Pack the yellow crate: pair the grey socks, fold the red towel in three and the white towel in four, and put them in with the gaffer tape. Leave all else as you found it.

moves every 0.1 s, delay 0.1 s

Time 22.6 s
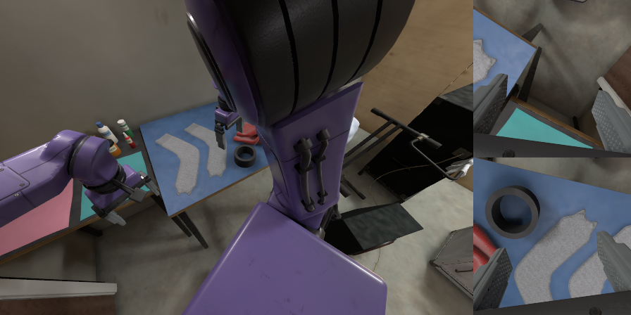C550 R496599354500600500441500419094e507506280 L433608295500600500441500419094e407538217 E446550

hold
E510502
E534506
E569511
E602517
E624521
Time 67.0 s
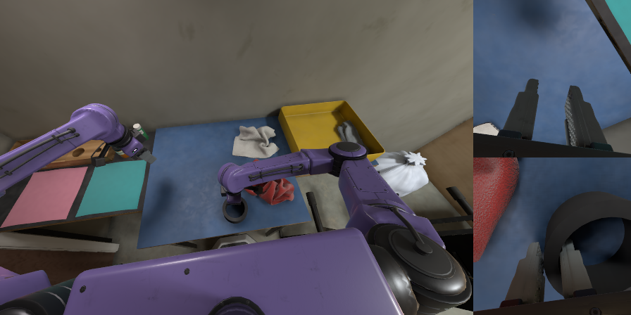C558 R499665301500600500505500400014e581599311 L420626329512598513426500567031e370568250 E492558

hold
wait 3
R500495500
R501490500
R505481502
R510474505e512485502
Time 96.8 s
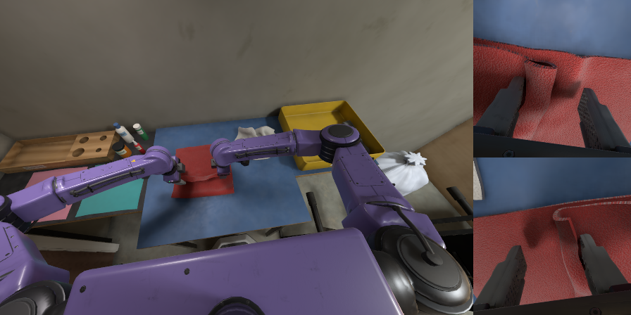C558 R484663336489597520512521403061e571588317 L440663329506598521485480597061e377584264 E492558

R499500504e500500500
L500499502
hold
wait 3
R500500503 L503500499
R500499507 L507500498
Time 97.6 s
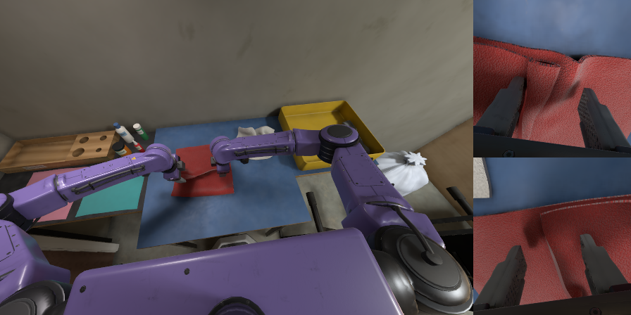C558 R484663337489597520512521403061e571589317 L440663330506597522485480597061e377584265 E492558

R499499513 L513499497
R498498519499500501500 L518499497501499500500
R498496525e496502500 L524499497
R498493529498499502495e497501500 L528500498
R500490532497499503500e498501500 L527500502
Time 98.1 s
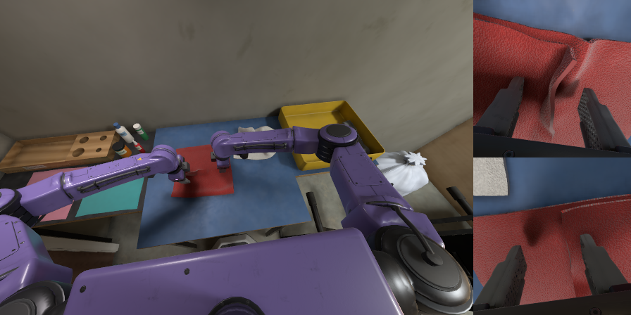C558 R483662344489598519512520403061e569588317 L446663329506597522484479596061e379584268 E492558

R502487535496499504495e499500500 L523500506
R503488536494499505500 L515500510
R503490538492498505495 L507500513
R502494539490498505500 L497500516
R501497538490498504496 L491500516500500500500e501502501
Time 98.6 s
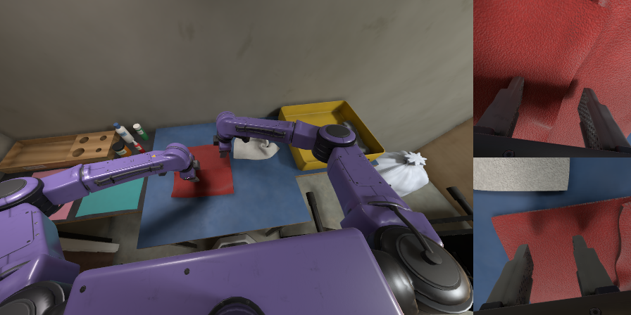C558 R484658359483598511513513402045e567589317 L454663332505597522484479596061e384585275 E492558

R501499531491498503500 L485500514e498502497
R501500524493498502500 L482500512e496501495
R501500514496499502500 L479499510e494498493
R501500507 L479498509e493498492
L478497508
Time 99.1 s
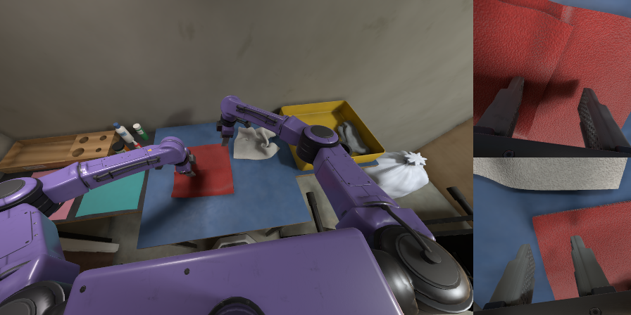C558 R485657372478597496516500401041e556589317 L448663338505597522484479596061e384585274 E492558

R500500501500500500500 L479496508
L480494508
L481492508
L484490508
L487489507
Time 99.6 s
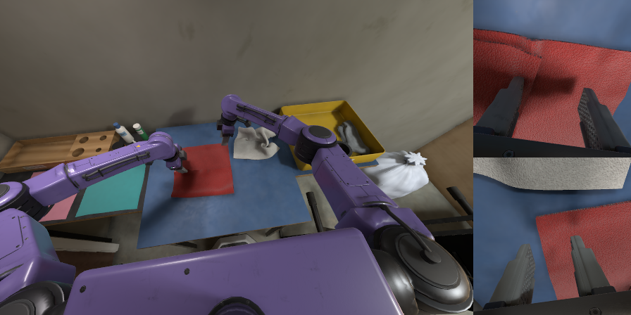C558 R485657373477597496516500401041e556589317 L439660342505597522484479596061e381584271 E492558

L491490506
L494493504
L497496502
hold
hold
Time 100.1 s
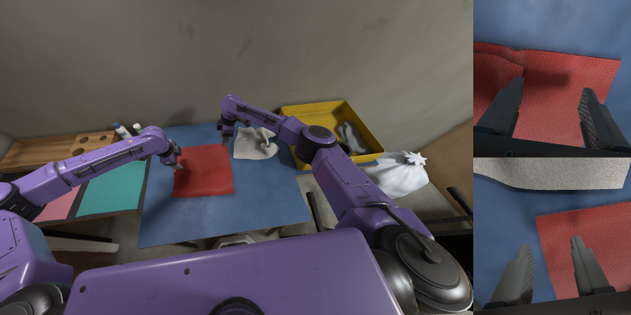C558 R485657373478597496516500401041e556589317 L435657345505597522484479596061e380582270 E492558

hold
L500501495
L501501489
L501503479
L502504471e491502484
L503507465499500500500e490505481
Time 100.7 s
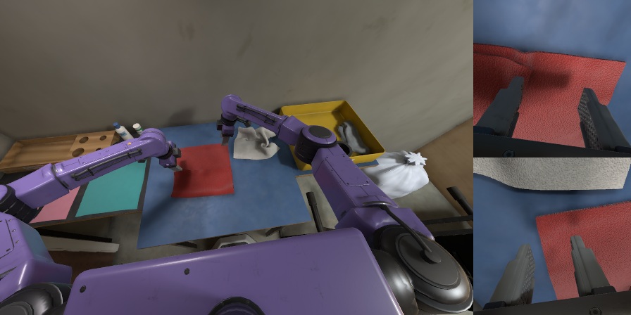C558 R485657373478597496516500401041e556589317 L435657341505597522484479596061e379581268 E492558

L503510464
L503513469
L502514476
L502514483
L502512487
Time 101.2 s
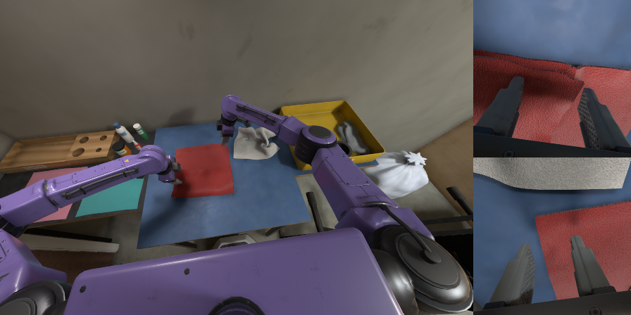C558 R485657373478597496516500401041e556590317 L436662327505597522484479596061e375583260 E492558

L502507489
L502502489
L501498489
L501493493
L499487501
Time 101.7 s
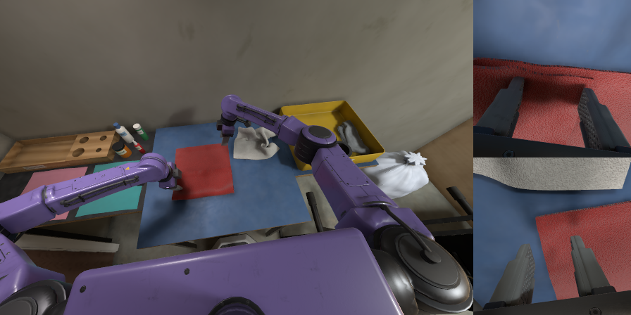C558 R484657373477597496516500401041e555590317 L437664322505597522484479597061e373583258 E492558

L498482513500500500496
L495479527
L493480539499501499495e508495518
L491485549497501498500e512499524
L490491555495500496495e517502530
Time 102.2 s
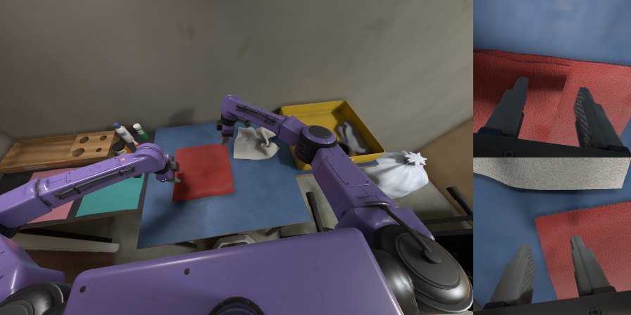C558 R484657373478597496516500401041e555589317 L435657329505598521484480597052e374581261 E492558

L489498559492500494500e522505534
L489502559491501492495e528507538
L489505555491501492500e532510538
L490506548492501493500
L493505535494500495500
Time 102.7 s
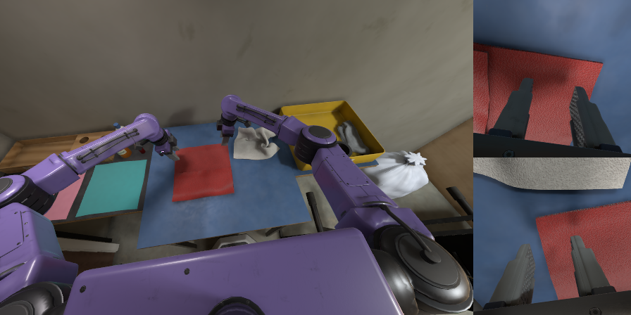C558 R485657373478597496516500401041e556590317 L430656354515598509484493599042e385583276 E492558

L495504524496500496500
L498502512
hold
hold
hold
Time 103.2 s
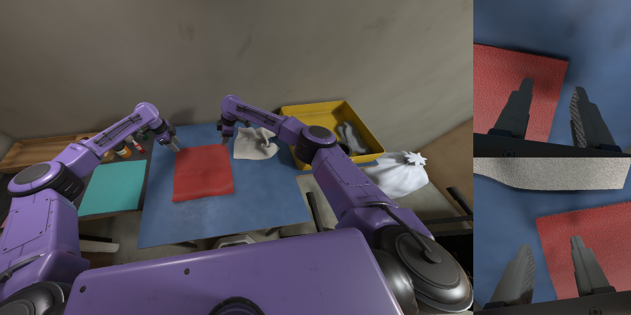C558 R484657373478597496516500401041e555590317 L428657365521598502484501599042e394585285 E492558

R500508499 L499508500
R499517499 L498517499
R499523499 L498523499
R499522500 L499522499
R500517500 L500517499
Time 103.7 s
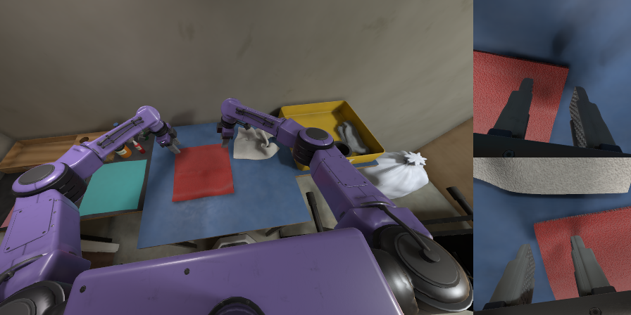C558 R484662373478597496516500401041e554591316 L428662365521598503484501599042e395587285 E492558

R500511499 L500512499
R500505500
hold
R500501500 L500501500
hold
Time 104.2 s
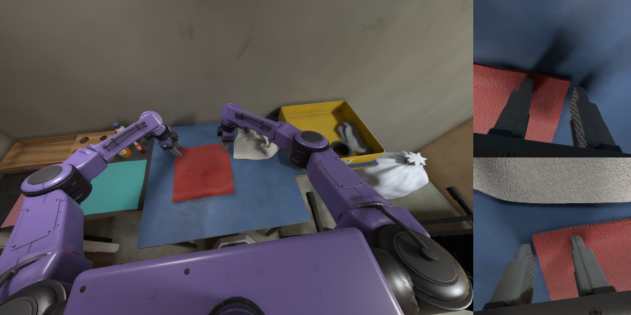C558 R484667373477597496516500401041e552593316 L428667365521598503484500599042e396589285 E492558

hold
hold
R500502500 L500502500
R500503500 L500503500
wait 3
R500503500 L500503500
hold
R500504500500500500495 L500503500500500500495
L500504501
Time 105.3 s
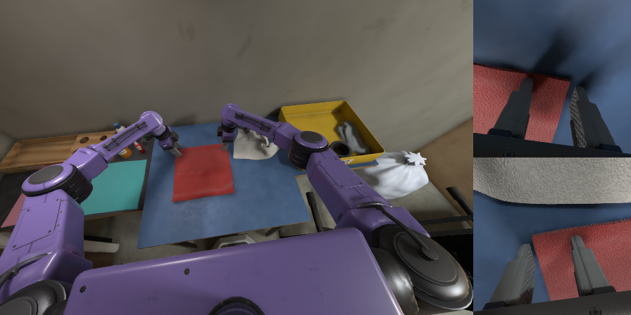C558 R484667373477597496516500401041e552593316 L428667365521598503484500599042e396589286 E492558

R500504500500500500495
L500503501500500500495
R500504501500500500495
L500504501500500500495
R500504501501500500495
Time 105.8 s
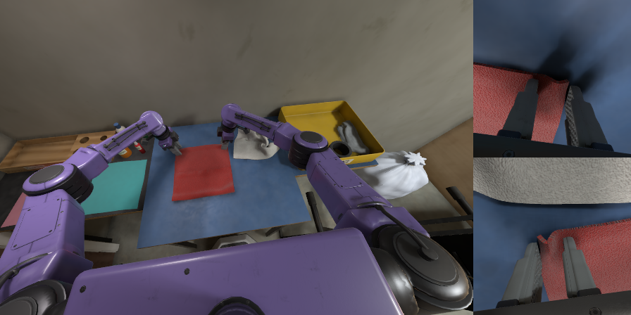C558 R484667373477597496516499401026e552593316 L428667365520598503484501599032e396589286 E492558

L500504501500500500495
R500504502500500500495
L499504501501500500495
R500504502500500500495
L499504501500500500495
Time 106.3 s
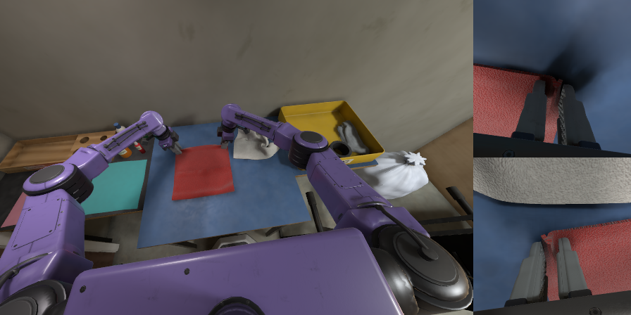C558 R484667373477597496516500401016e551594316 L428667365520598503484500599017e396589286 E492558

R500504502500500500497
L500504501500500500496
R500504502500500500497
L500504501500500500497
hold
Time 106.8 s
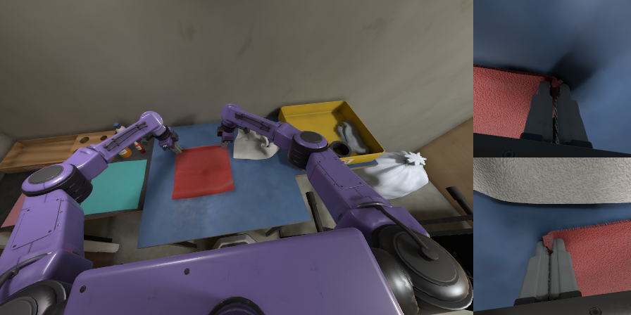C558 R484667373477597496516500401006e551593316 L428667365520598503484500599008e396589286 E492558

hold
R501500499 L500500499
R501495497501501499506 L500495496501499500500
R502486492502501499500 L501485491502499501500
R502475486503501500500 L502475486503499501500
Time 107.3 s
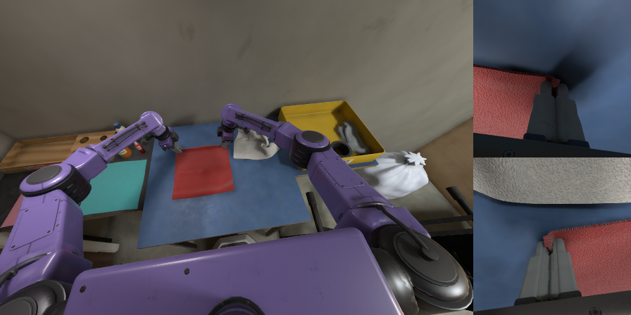C558 R484666372478597497516500401005e553593316 L428666364520598503484500599005e395588285 E492558

R504466477505501500500e538484505 L504465477504500502500
R505461470506501499500e538481504 L505460469505499503500
R506459462507501498500e538478502 L506458461506499503500
R507460457508501498500e536474500 L507460456507498504500e469482463
R508468452509501498500e532476498 L507468451508499504500e472487461
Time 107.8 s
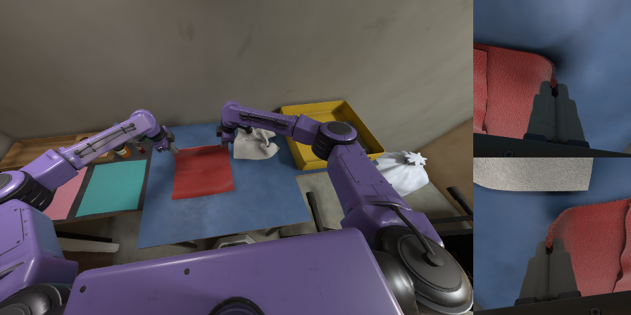C558 R486652362479598505514509401005e569585318 L430651353516598511483492598005e383580274 E492558

R508479450509502498500e526481497 L508479449509499504500e476491460
R508495450510502497500e519489497 L508495448509499504500e480497460
R508508451510502497500e513497497 L508509449508498504500
R507520453509501497500e507503498 L508521452508498504500
R507527456508501498500e502510498 L507527456508499504500
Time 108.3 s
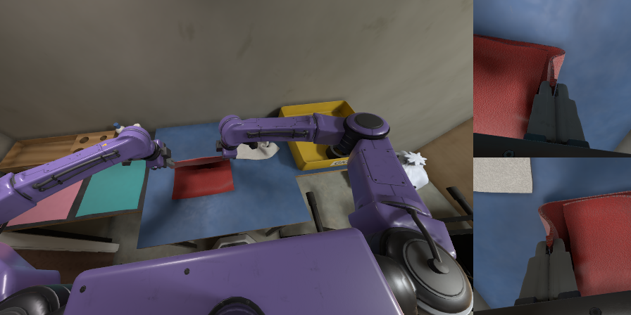C558 R489645340483596521512523404005e581578317 L433644331510596525481477596004e372576257 E492558

R506530461508501498500 L506531460507499504500
R506530466507501499500 L505531465506499504500
R505527472506500499500 L505528471505499503500
R504524478505500499500 L504524477504500502500
R502518484 L503518484503500501500
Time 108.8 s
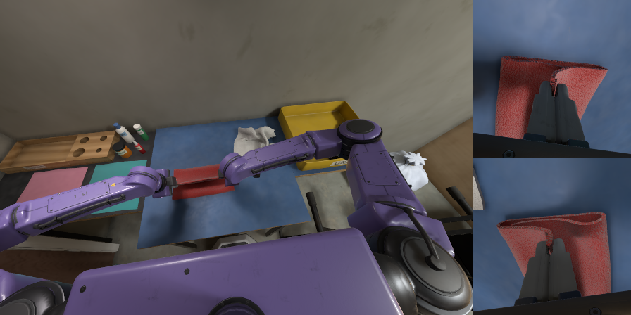C558 R492657323485593533511534407005e580583316 L436657314503593535481466592004e369580247 E492558

R502513489502500499500 L501512490502500501500
L501506494
hold
hold
R500500500
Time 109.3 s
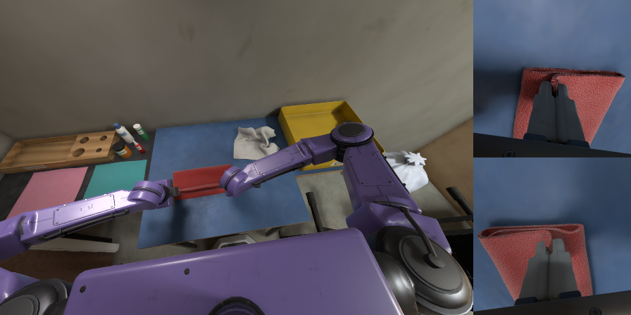C558 R493663318486592536512537408005e578586316 L437663309502592538482463591004e369582246 E492558

hold
R500500500500500500520 L500500500500500500520
R500499499499500500500e501503499 L500499499499500500500
R501497497496501499500 L500497498497500500500
R502492493490501498500 L500492494491500499500
R502487490484499497504 L500487491484500498500
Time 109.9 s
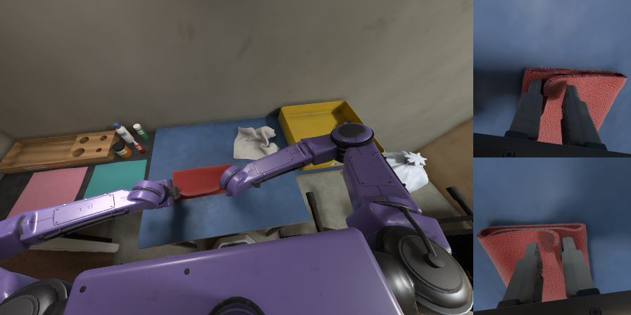C558 R493662318486593534512536407025e579586316 L437662308502593537482464592024e369582246 E492558

R502482488480495495500e503487502 L497479492479501497500
R502480487479490494505e503490501 L494472498477503495500
R501481491482482495500 L487467511480505494500
R500484497488474496504 L480465523486508493500
R499489503495466498500e500499500 L476468531492508493500e500494504
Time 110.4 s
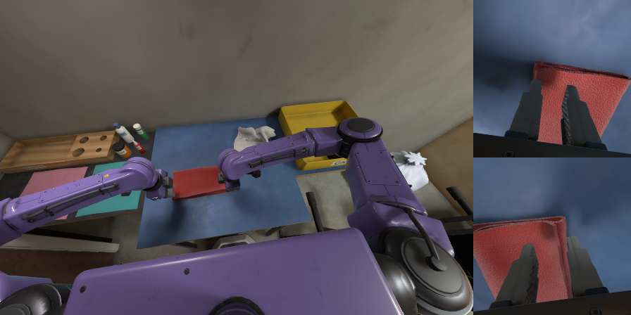C558 R494655313492599507524509403034e580582316 L434653307508599509483492598024e369577248 E492558

R498492507500461499504e500502500 L477473532497508494500
R498494510502459501500e502505499 L482482525499506496500
R498494510503458501504e501505499 L489488517501504497500
R499494510503458501500e501505499 L494494509
R499494510504458501504e500505499
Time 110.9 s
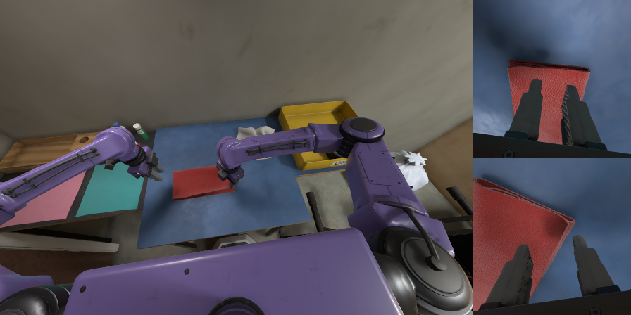C558 R493651316492600499574506433046e580582316 L426641319517599501494500600024e370575250 E492558

R498494510503459501500e500505499
R498495511503460501500e500506499
R497499512503463501500e499507499
R497505514503468501500e498509499
R497512515502476501500e496510499
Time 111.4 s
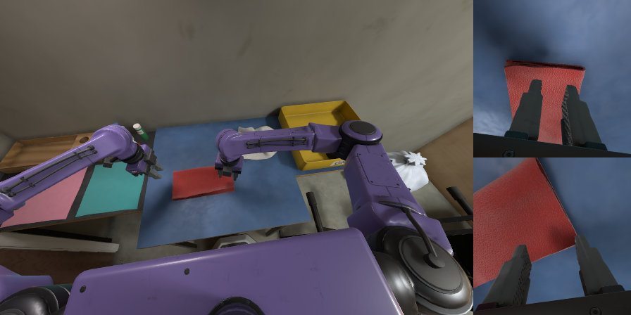C558 R492648321491600499599509490050e580584316 L425641320518598502494499600024e370574250 E492558

R498517516502484500500e495511499
R498517514501491500500e497512498
R499514510
R499508506
hold
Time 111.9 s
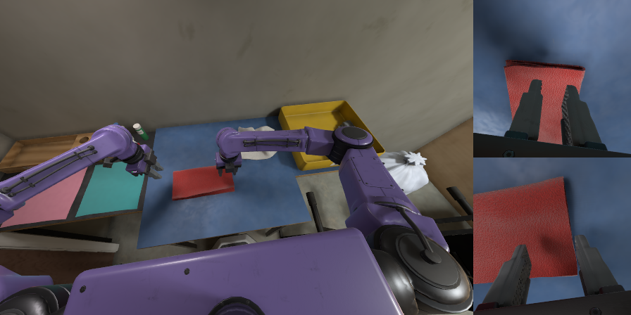C558 R491655327491600498598509515050e578589315 L425641320518598502494499600024e370574249 E492558

hold
hold
R500509500
R500518500
R500525499
R501524499
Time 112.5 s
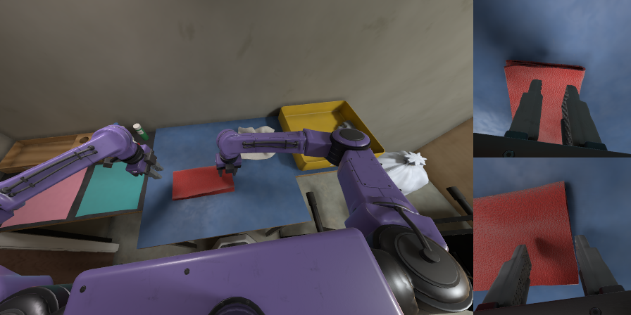C558 R491658328491600498598509515050e577591315 L425641320518598502494499600024e370574250 E492558

R501518499e500512496
R500512500e500509497
R500506500
hold
hold
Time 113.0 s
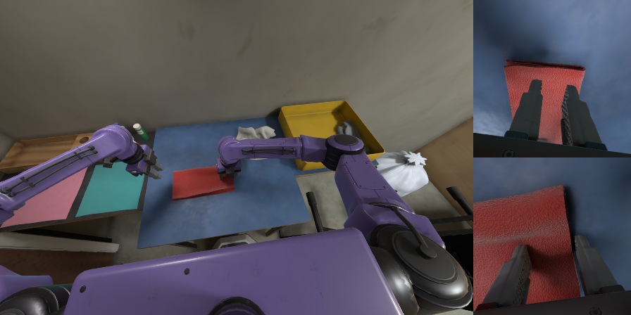C558 R491666328491600498598509515050e577595314 L425641320518598502494499600024e370574250 E492558

hold
R500502500
R500502500500500500495
R501502500
R502502500500500500495
R501502500
R501503500500500500495
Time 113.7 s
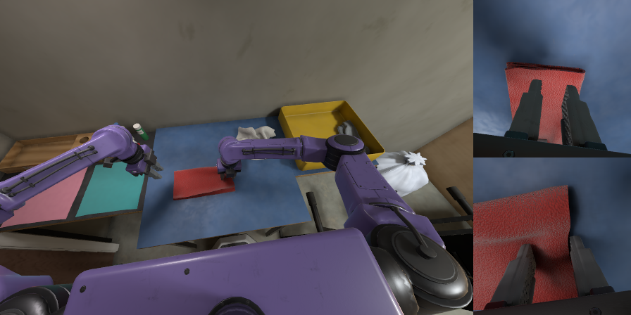C558 R491666328490600498598510515040e577595314 L425641320518598502494499600024e370574250 E492558

hold
R502503500500500499495
R501503500
R501503501500500499495
hold
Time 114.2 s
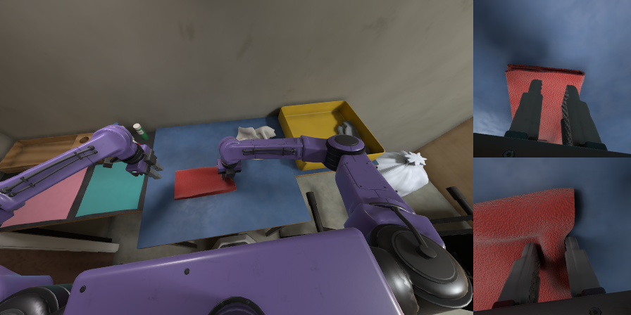C558 R491666328490599499598510515031e577595314 L425641320518598502494499600024e370574250 E492558

R501503501500500499495
hold
R501503500500500499495
hold
R502504500500500499495
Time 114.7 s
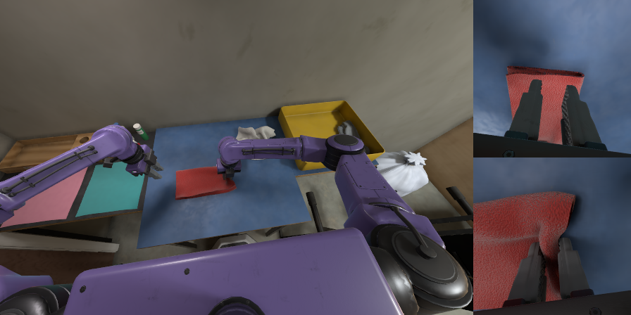C558 R491666328490600498598510515019e577595314 L425641320518598502494499600024e370574250 E492558

R502503500
R501500500
R501495501
R502485501500501499497
R503472502500502498497e503485504
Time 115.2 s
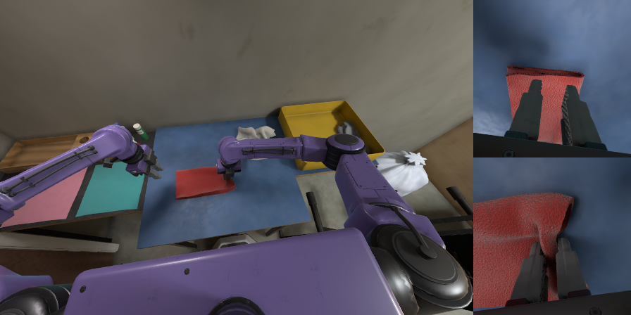C558 R491665328491600498598510515015e577594314 L425641320518598502494499600024e370574250 E492558

R504457503500505497497e503476506
R505445503500507496500e502468507
R507437505500509495497e502461507
R509432506500511494500e501454506
R512431509500514495497e502453504
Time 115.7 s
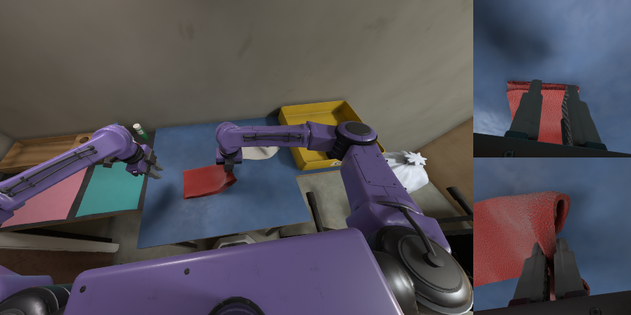C558 R493646329495600500600505507012e578583316 L425641320518598502494499600024e370574250 E492558

R514432510500517495500e505453500
R517435512499519497500
R519438513499521498500
R521442516499523499500
R525446518500524499500e515467489
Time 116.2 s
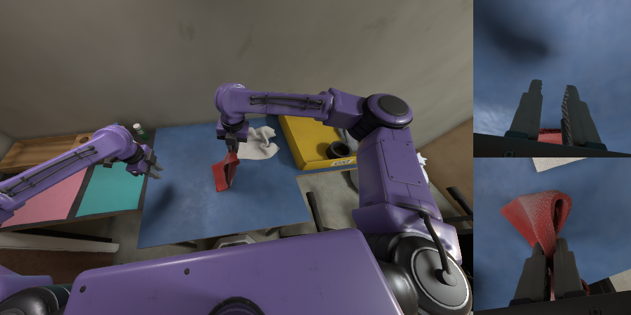C558 R499617334500600500598500482011e581563316 L425641320518598502494499600024e370574250 E492558

R530454522500524500500
R535461525500523500500
R540470529499523500500
R543475531499523500500
R545479533500523499500e518491488
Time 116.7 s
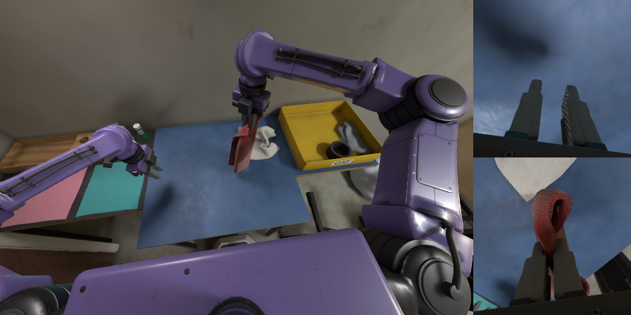C558 R513597344500600500585500448011e589551310 L425641320518598502494499600024e370574250 E492558

R545479533500523499500e515494490
R546480534500523499500
R546481534501523500497
R549485535501522500500
R551488537502521500500
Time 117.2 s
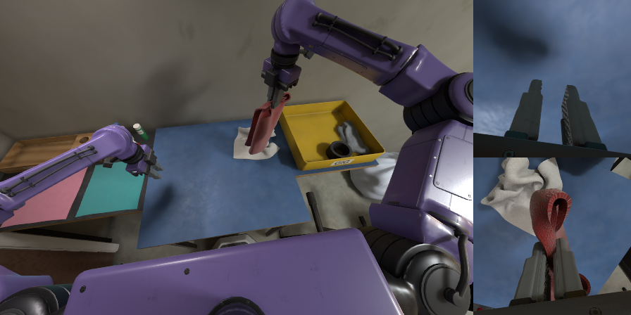C558 R534588359500600499562499421010e596547306 L425641320518598502494499600024e370574249 E492558

R555492539503519500500e507504498
R557496542504518499500e505507500
R558499542504517500500e502508502
R559500543504517500500e497506504
R556503544506516500500e494509507
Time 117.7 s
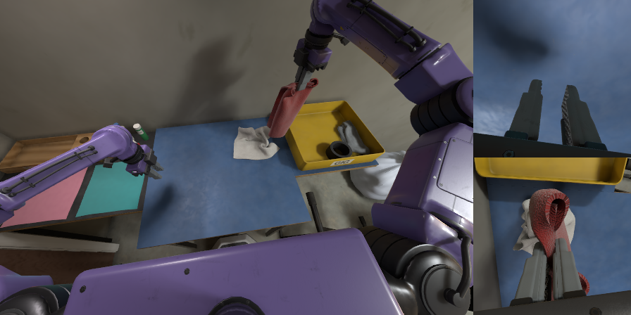C558 R558584377500600503536503407010e599549304 L425641320518598502494499600024e369574249 E492558

R552506545508514499500
R543514547511511498500
R534521548514508498500
R524531547517505497500
R517537543517502497500
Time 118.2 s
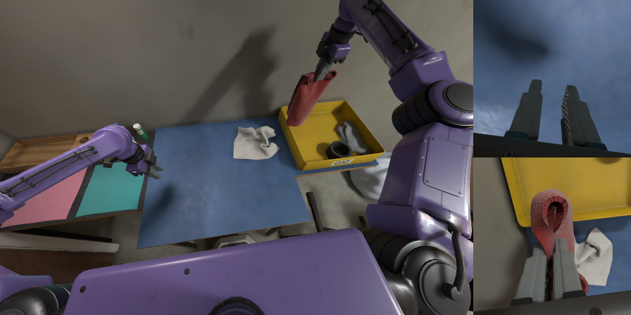C558 R580588397501599514516514402010e594553309 L425641320518598502494499600024e369574249 E492558

R511541529
R509543513504500499500
R506545493495500501500
R505546477488500502500e510518496
R505547464485500502500e518519492
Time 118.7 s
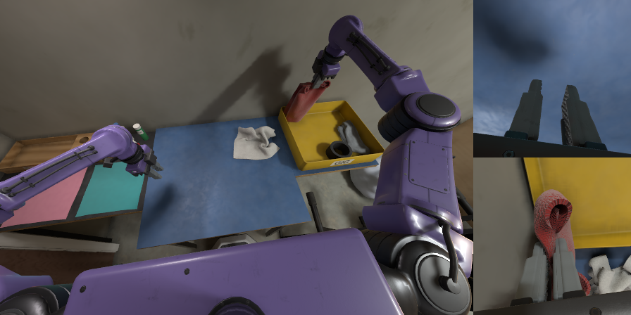C558 R586606407504597525514524404010e594560310 L425641320518598502494499600024e369574249 E492558

R506548458486500502500
R507549454489500502500
R507550450491500501500
R507551448494500501500
R507552448495499501500
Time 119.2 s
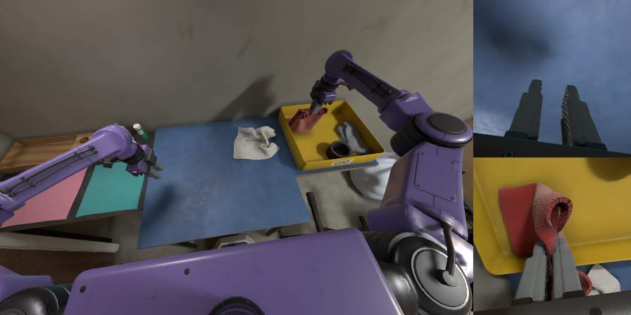C558 R589628389501600507513506401010e606568304 L425641320518598502494499600024e369574249 E492558

R507551449496499501500
R506549451496500501500e524515472
R505544454497500501500
R505539459497500501500
R504530466
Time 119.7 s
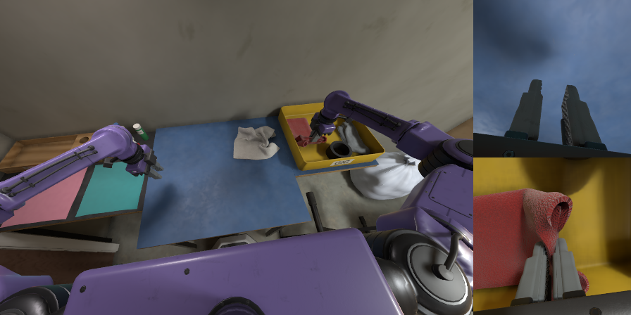C558 R592651367501600501514501401010e620573290 L425641320518598502494499600024e369574249 E492558

R503524473
R502516482
R502510488
R501505494
hold
